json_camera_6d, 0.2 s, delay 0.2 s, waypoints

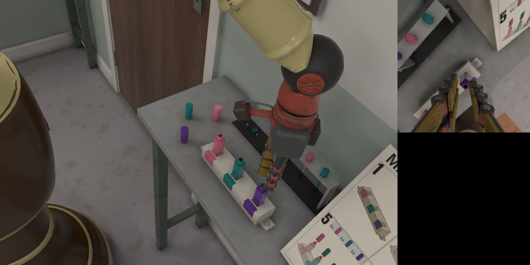R 138 84 737, -6 63 77, -17 75 -63, 19. Base. Camera 729, 7 -65 -76
{"arm": {"position": [0.138, 0.084, 0.737], "rotation": [0.984, 0.169, -0.064, -0.170, 0.754, -0.634], "gripper": 0.019}, "base": [0.000, 0.000, 0.000]}

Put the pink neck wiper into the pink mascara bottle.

{"arm": {"position": [0.158, 0.018, 0.782], "rotation": [0.897, 0.373, -0.238, -0.437, 0.668, -0.603], "gripper": 0.019}, "base": [0.000, 0.000, 0.000]}
